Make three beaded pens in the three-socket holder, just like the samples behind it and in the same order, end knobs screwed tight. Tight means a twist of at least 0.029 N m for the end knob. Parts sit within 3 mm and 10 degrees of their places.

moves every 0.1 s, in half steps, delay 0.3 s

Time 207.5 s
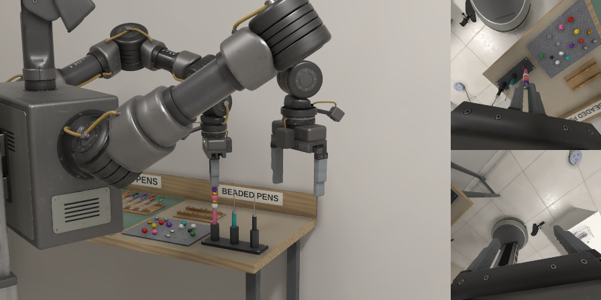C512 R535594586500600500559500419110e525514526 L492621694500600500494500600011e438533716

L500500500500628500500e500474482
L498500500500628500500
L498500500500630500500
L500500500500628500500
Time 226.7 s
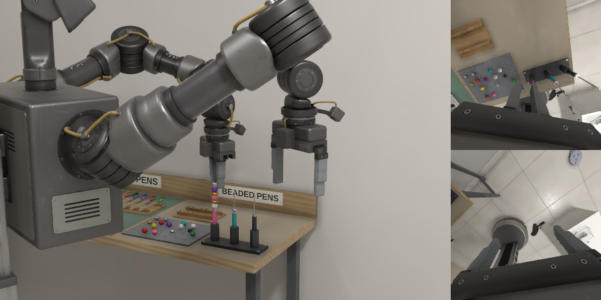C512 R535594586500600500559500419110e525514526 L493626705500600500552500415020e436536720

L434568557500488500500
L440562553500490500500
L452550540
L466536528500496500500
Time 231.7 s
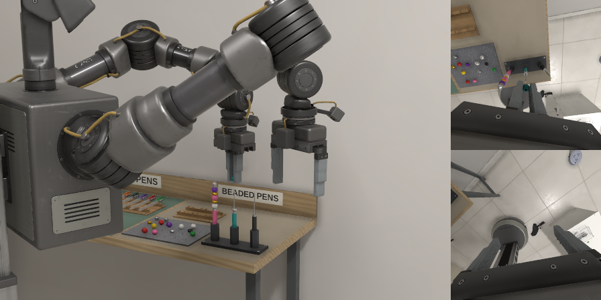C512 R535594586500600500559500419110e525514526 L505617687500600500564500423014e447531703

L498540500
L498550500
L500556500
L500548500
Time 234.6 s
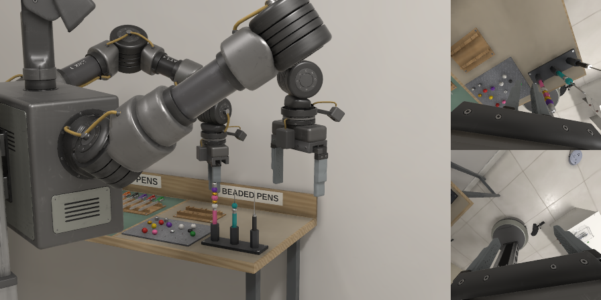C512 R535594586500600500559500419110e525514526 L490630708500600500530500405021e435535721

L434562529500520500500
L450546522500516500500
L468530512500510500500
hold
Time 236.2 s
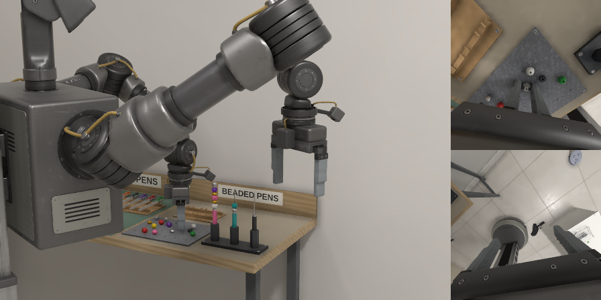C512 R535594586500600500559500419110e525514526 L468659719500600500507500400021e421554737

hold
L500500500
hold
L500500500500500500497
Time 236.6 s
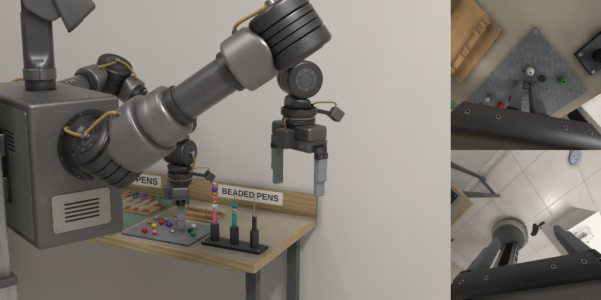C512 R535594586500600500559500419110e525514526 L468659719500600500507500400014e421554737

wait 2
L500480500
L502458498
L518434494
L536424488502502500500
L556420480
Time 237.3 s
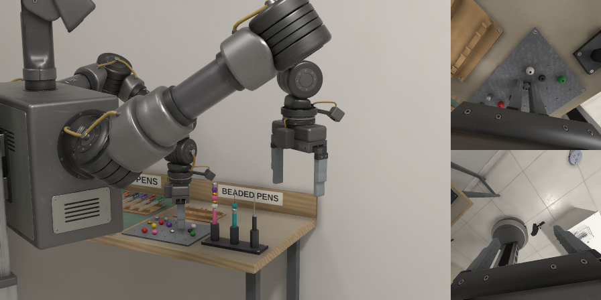C512 R535594586500600500559500419110e525514526 L468656719500600500507500400014e421554737

L568424475
L574426471500502500500
L574430467
L570432457500502500500
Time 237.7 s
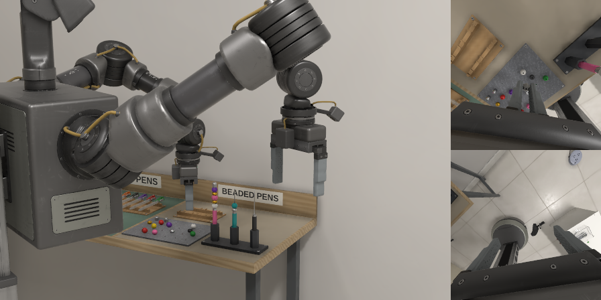C512 R535594586500600500559500419110e525514526 L478640715500600501506501400014e425543731

L566436449
L561442435500502500500e549464434
L555448428500502500500
L547456424
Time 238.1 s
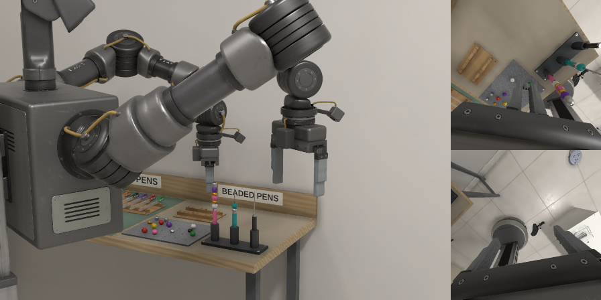C512 R535594586500600500559500419110e525514526 L490628709500600500505500400014e433537724

L541462426500502500500
L531474438
L520482454
L510490476
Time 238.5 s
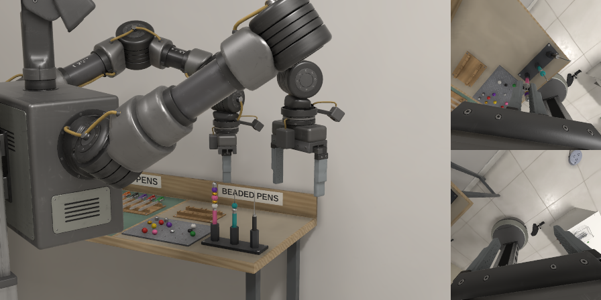C512 R535594586500600500559500419110e525514526 L501618695500600501504501400014e442531711

hold
L500500500
hold
hold
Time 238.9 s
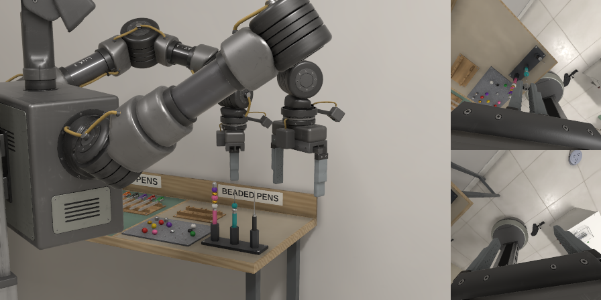C512 R535594586500600500559500419110e525514526 L505615687500600501504501400014e447529703

L500510500
L498520500
L498526500
L500524500
L500522500
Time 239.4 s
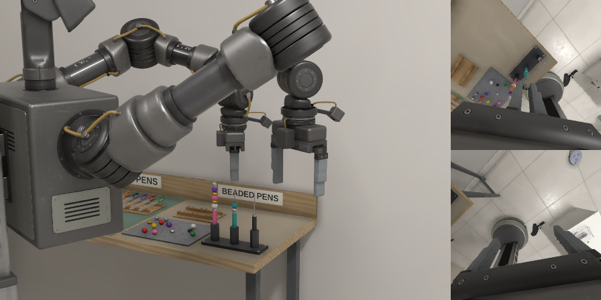C512 R535594586500600500559500419110e525514526 L505615687500600501504501400014e447530703

L498520498
L498528498
L498538500
L500542502
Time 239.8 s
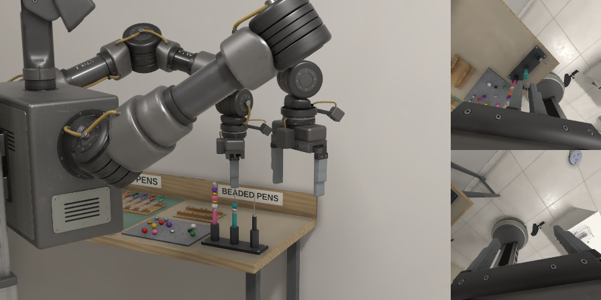C512 R535594586500600500559500419110e525514526 L505620687500600501504501400014e448533704

L500538502
L500524500
hold
hold
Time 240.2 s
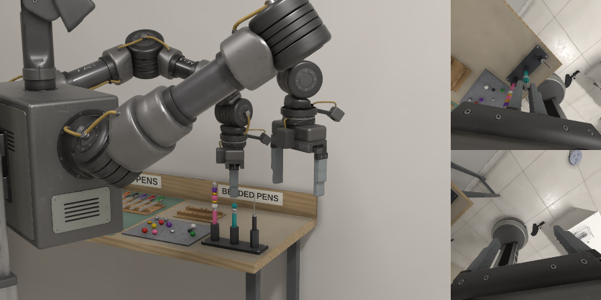C512 R535594586500600500559500419110e525514526 L505627686500600501504501400014e449537705

L500500500
hold
L500500500500500500510
L498500500500500500509
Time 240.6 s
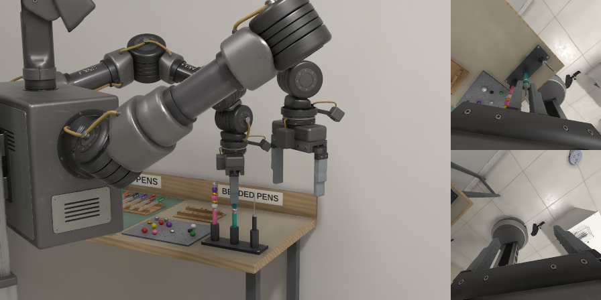C512 R535594586500600500559500419110e525514526 L505630686500600501504501400014e450539705

hold
hold
hold
L500482500
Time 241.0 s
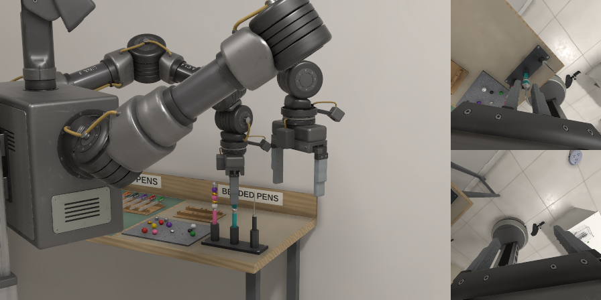C512 R535594586500600500559500419110e525514526 L505630686500600501504501400023e450539705

L500458500
L490430506500498500500
L476412512498494500500
L450426526498484500500
L422462543500472500500e433466563
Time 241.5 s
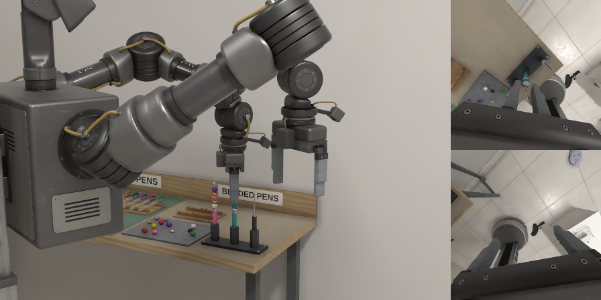C512 R535594586500600500559500419110e525514526 L505627687500600501504501400023e449537705

L404504553500468500500
L402530557500470500500
L406550555500474502500
L410562553500476502500
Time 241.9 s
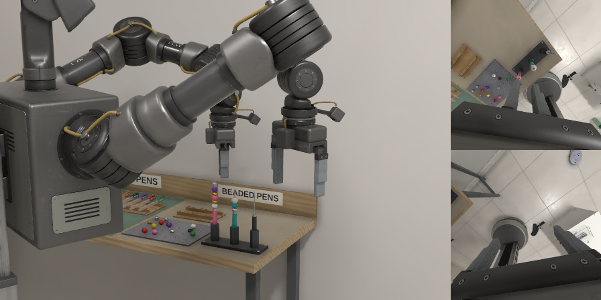C512 R535594586500600500559500419110e525514526 L496614691500600500514500401023e439528712

L416570551500480502500
L420574551500480500500
L422578553500482500500e438548553
L426580551500484500500
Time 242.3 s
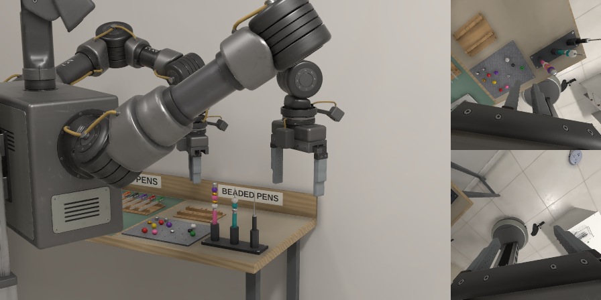C512 R535594586500600500559500419110e525514526 L475624703500600500534500406023e422535731

L428580549500486500500
L432578547500486500500
L442564539500488500500
L456550530500490500500
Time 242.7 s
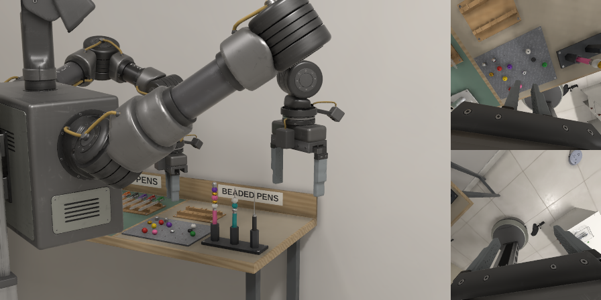C512 R535594586500600500559500419110e525514526 L462637712500600500544500410023e413543739

L476528516500494500500
L490512508
hold
hold
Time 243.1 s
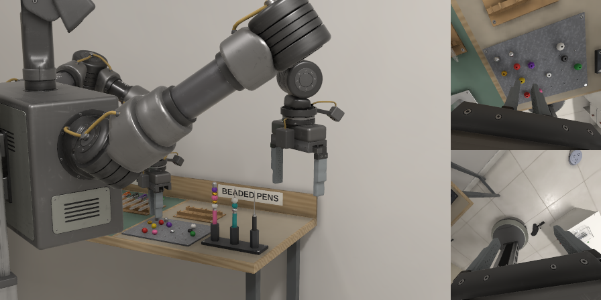C512 R535594586500600500559500419110e525514526 L450651720500600500551500414023e403552745

hold
L500514500
L500528498
L500536498
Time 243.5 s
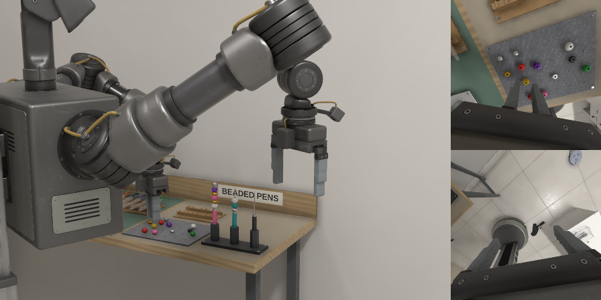C512 R535594586500600500559500419110e525514526 L449652721500600500552500415023e401554745

L500530500
L500518500
hold
hold
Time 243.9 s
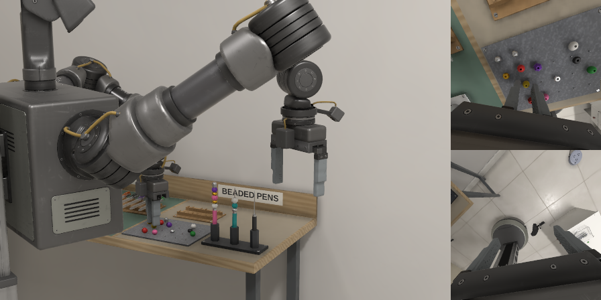C512 R535594586500600500559500419110e525514526 L449656721500600500552500415023e402557745

L500500500500500500489
hold
hold
hold
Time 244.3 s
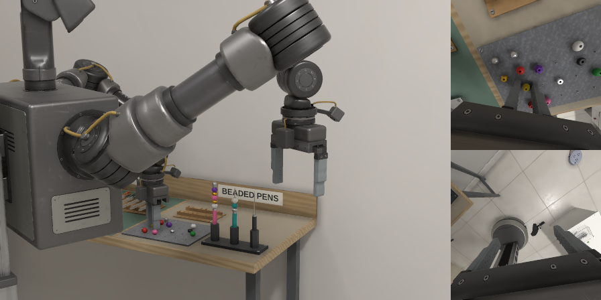C512 R535594586500600500559500419110e525514526 L449659721500600500552500415023e403558745

hold
hold
L500478500500500500497e496478500
L504454498e498462496
L522430494
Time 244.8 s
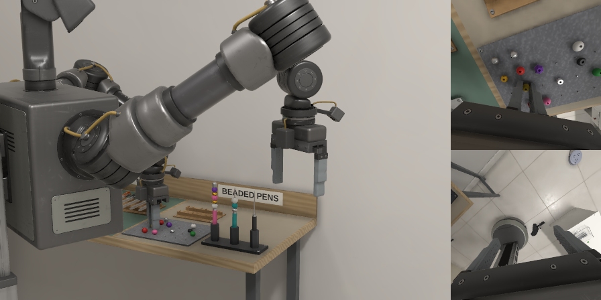C512 R535594586500600500559500419110e525514526 L449659721500600500552500415014e403558745

L544422486
L566420481
L578424479
L584426477
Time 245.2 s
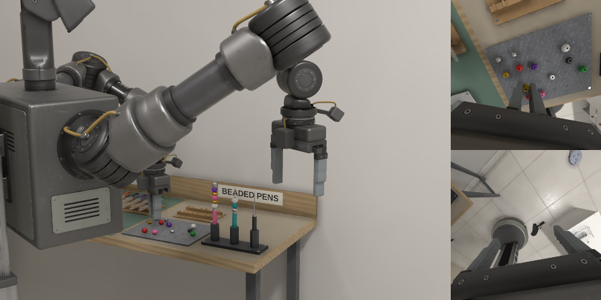C512 R535594586500600500559500419110e525514526 L451649720500600500552500415014e403552745

L584426475
L582430471
L584434465e564456445
L584442457e567450433
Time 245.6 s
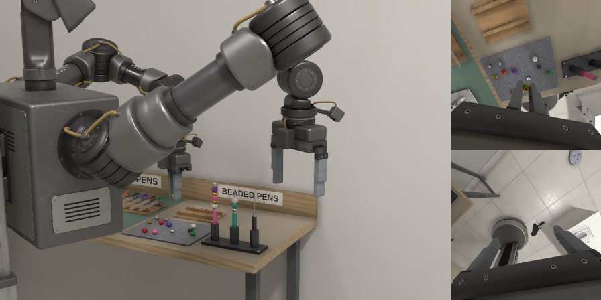C512 R535594586500600500559500419110e525514526 L467634716500600500552500415014e413543739

L586448447e569450423
L581458437e569464421
L579466427
L571478425
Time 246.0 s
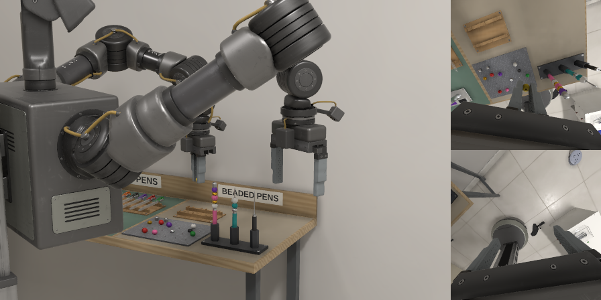C512 R535594586500600500559500419110e525514526 L483622709500600500552500415014e426534728

L565488425
L549496438
L534498454
L516500476
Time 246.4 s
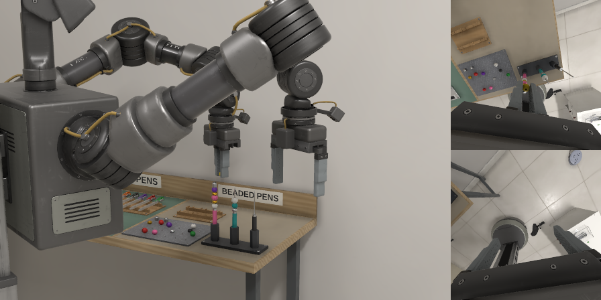C512 R535594586500600500559500419110e525514526 L499615695500600500552500415014e439529712

L506500492
hold
hold
hold
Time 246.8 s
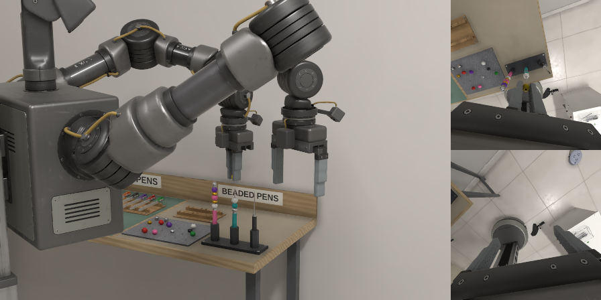C512 R535594586500600500559500419110e525514526 L505615687500600500552500415014e447530703

L500510500
L500520500
L500528500
L500526500
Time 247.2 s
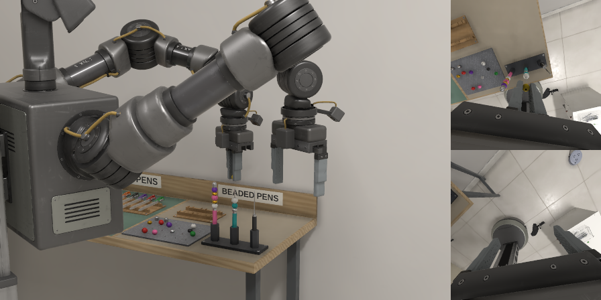C512 R535594586500600500559500419110e525514526 L505615687500600500552500415014e447530703

L500524500
L500524500
L500530500
L498536500
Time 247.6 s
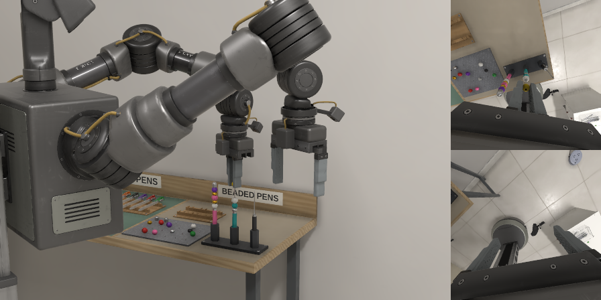C512 R535594586500600500559500419110e525514526 L505620687500600500552500415014e448533704

L500524500
L500510500
L500500500
hold
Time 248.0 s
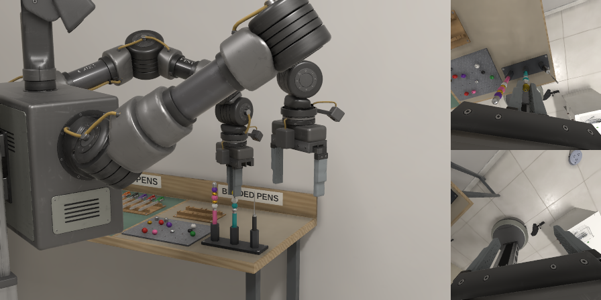C512 R535594586500600500559500419110e525514526 L505626687500600500552500415014e449537705

hold
L500500500500500500507
hold
hold
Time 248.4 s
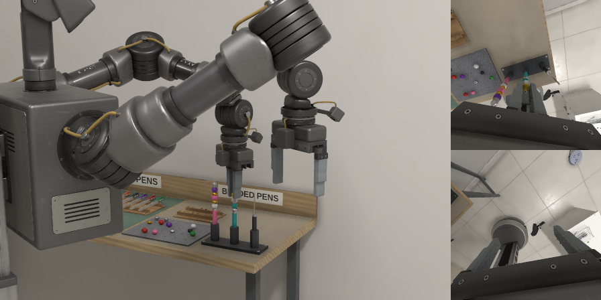C512 R535594586500600500559500419110e525514526 L505627687500600500552500415014e449538705

hold
L500486500
L500464502
L492438512
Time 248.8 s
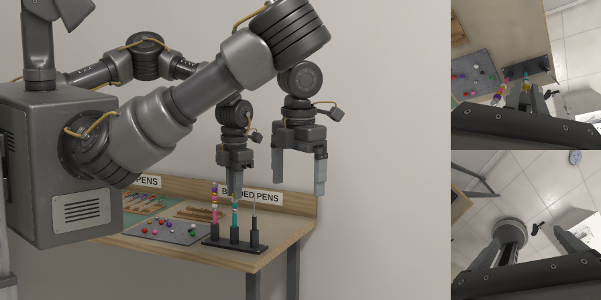C512 R535594586500600500559500419110e525514526 L505627687500600500552500415021e449538705

L478420530
L460432552
L443466575e438466557
L429512577
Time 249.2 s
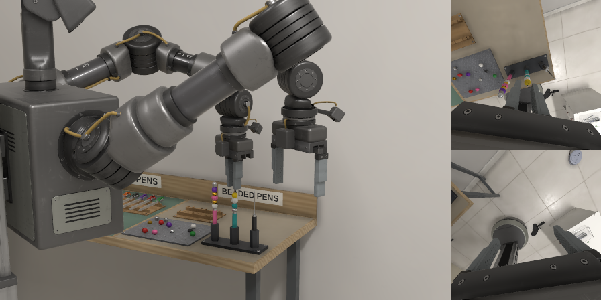C512 R535594586500600500559500419110e525514526 L504619688500600500553500415021e448534705

L423550565
L420576547
L424586533
L426590525
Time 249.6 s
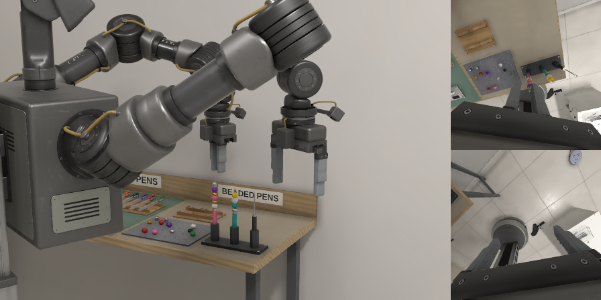C512 R535594586500600500559500419110e525514526 L493614701500600500552500415021e436527715

L426594521
L428594519e464554542
L432590517e464550538
L440580515
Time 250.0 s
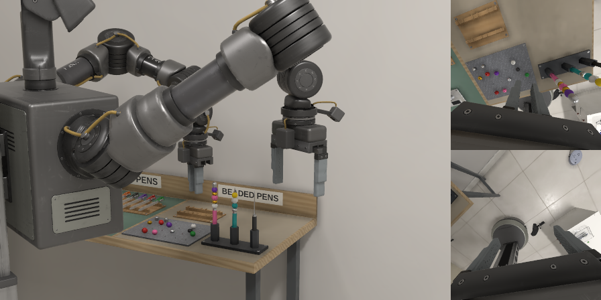C512 R535594586500600500559500419110e525514526 L478632708500600500552500415021e426536728

L454562510
L472540504
L486516502
hold
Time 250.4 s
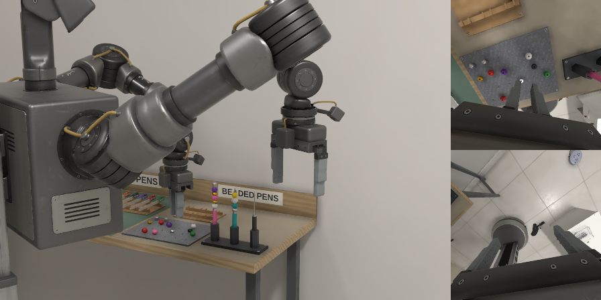C512 R535594586500600500559500419110e525514526 L465649711500600500552500415021e419547736

L500498500
hold
L502502500
L502514502
L502528502
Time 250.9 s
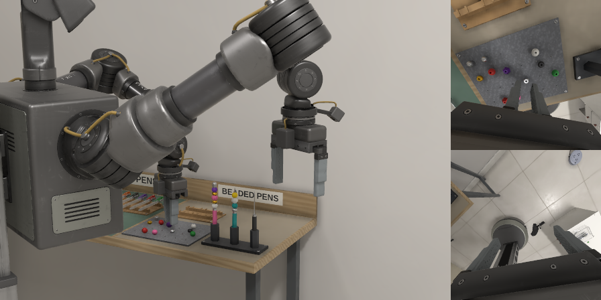C512 R535594586500600500559500419110e525514526 L462652711500600500552500415021e417550738

L502534500
L502530500
L500518500
hold
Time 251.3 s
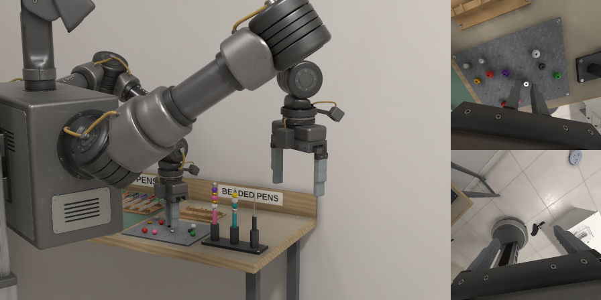C512 R535594586500600500559500419110e525514526 L463656712500600500552500415021e418552738

hold
L500500500500500500490
L500500500
hold
hold
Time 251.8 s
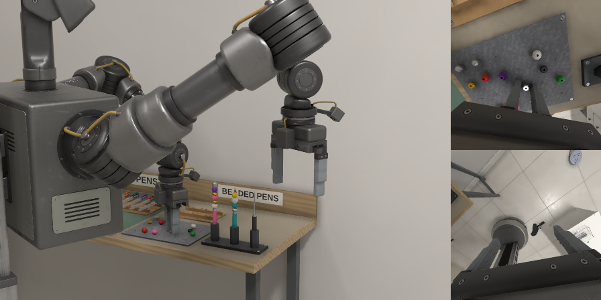C512 R535594586500600500559500419110e525514526 L463659712500600500552500415021e419556738

L500498500500500500497
hold
hold
hold
L500478500
